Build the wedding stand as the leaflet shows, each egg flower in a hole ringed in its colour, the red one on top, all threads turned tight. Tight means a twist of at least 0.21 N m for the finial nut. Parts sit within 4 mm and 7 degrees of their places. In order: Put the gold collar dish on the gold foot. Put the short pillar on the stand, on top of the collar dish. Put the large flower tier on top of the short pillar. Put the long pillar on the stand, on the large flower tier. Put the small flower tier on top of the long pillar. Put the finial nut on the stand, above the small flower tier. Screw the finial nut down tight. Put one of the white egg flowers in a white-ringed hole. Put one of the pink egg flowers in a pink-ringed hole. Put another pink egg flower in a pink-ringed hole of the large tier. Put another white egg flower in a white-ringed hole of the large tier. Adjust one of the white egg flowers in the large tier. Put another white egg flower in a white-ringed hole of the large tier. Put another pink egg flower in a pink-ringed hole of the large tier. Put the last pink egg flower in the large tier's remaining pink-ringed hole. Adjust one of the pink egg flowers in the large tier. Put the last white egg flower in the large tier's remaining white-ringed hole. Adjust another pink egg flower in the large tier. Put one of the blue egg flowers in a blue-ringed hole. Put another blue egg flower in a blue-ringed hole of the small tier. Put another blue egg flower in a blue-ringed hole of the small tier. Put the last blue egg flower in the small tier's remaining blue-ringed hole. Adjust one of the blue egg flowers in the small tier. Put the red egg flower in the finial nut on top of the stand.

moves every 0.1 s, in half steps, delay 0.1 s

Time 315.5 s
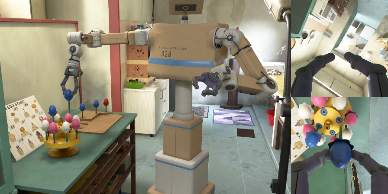C514 R394588642483595474586501449033t500477646i500526646e421520710 L551558520448514416576552461016t500516646i500484647e640573594

R483500488500528500500e499480472
R474502485500538500500
R467502478500548500500
R465502478499554502500e506490432 Le501500498
R463504477499556502500
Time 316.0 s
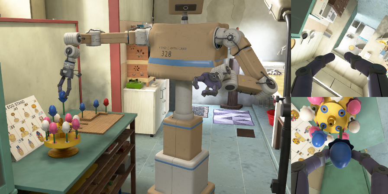C514 R385590637476595482561501421033t500477646i500527646e422516698 L551558520448514416576552461016t500516646i500484647e640573594

R467508478499556502500
R476520483502556501500
R484526490502554501500
R495528496499548502500
R502528501499538502500
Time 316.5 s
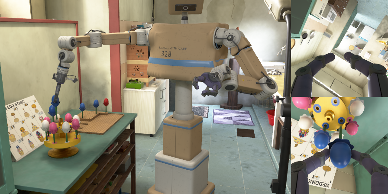C514 R379596633470595496516501401033t500477646i500526646e427519680 L551559520448514416576552461016t500516646i500484647e640573594

R504520501499526502500
R506512502499518502500
R503504503
R503500503
hold
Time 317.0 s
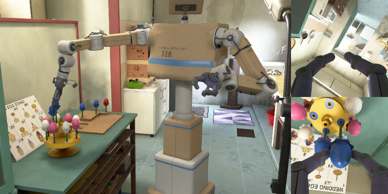C514 R379600633469595500502501400033t500477646i500526646e429521676 L551558520448514416576552461016t500516646i500484647e640573594

hold
R508506503
R509516503499500497500
R508522503
R505522504500500500500
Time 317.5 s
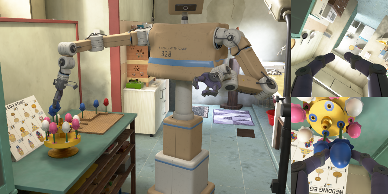C514 R379603633470595500502500400033t500477646i500526646e429523676 L551558520448514416576552461016t500516646i500484647e640573594

R505522504
R503522503
R503522503
R503520503
R506512502
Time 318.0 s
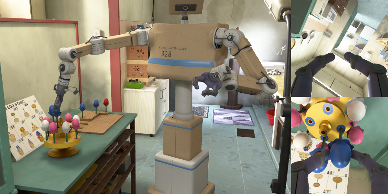C514 R379610633470595500502501400033t500477646i500526646e430527675 L551558520448514416576552461016t500516646i500484647e640573594

hold
R503496503
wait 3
Rt500503499i500495499
Rt500500499i500499500
R503494503t500498500i500502500
Rt500496500i500504500
Rt500490500i500508500
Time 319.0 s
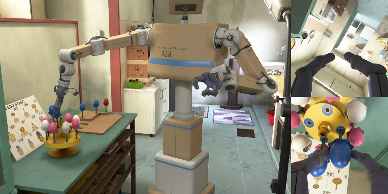C514 R379610633470595500502501400037t500475646i500528647e430527674 L551558520448514416576552461016t500516646i500484647e640573594

Rt500491500i500506500
Rt500495500i500503500
hold
Ri500499500
R505496504
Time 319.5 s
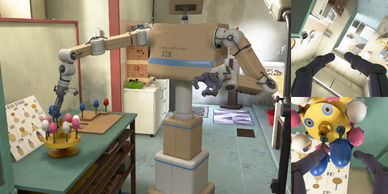C514 R379610633470595500502501400051t500466646i500534647e430527674 L551558520448514416576552461016t500516646i500484647e640573594

R505482504
R503460503
R504446506500492500500
R502442511499478502500
R501452522499468502500
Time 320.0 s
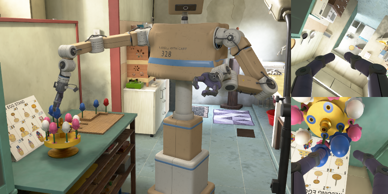C514 R380602633469595498506500400050t500466646i500533647e427522680 L551558520448514416576552461016t500516646i500484647e640573594

R501464534499466502500
R500478536497472501500
R501486528498482499500
R501490515500490500500
hold
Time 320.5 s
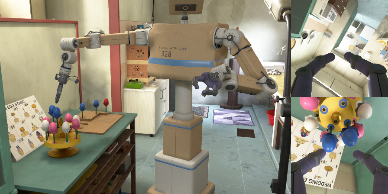C514 R379595640469595490530500405050t500466646i500533647e423520694 L551558520448513416576552461016t500516646i500484647e640573594

hold
hold
hold
B499498497
B495492487
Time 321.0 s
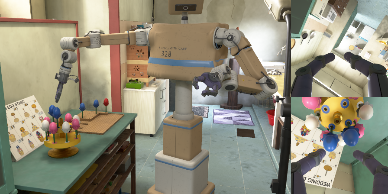C514 R379595640469595490531500405050t500466646i500533647e422520695 L551558520448514416576552461016t500516646i500484647e640573594

B490484473
B486476459
B481470447
B477465437
B474460430
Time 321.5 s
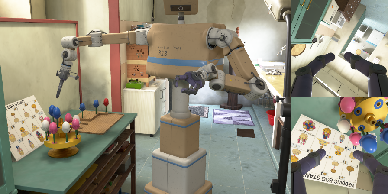C514 R371595679468595495517500401050t500466646i500533647e422520732 L524559535436514424570552451016t500516646i500484647e620573596

B473458427
B474460429
B474460430
B476463436
B481470447
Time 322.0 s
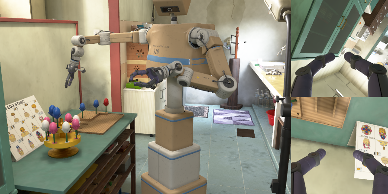C514 R370595752468595503490500400050t500466646i500533647e434520789 L480558573419513443555552434016t500516646i500484647e589573606

B485476458
B490484472
B496492487
hold
hold
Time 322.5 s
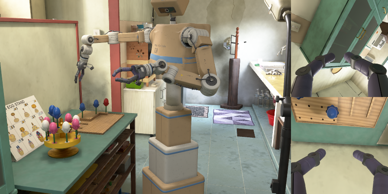C514 R376595782468595506479500402050t500466646i500533647e441520807 L465558592413513453547552429016t500516646i500484647e579572611

hold
hold
hold
hold
hold
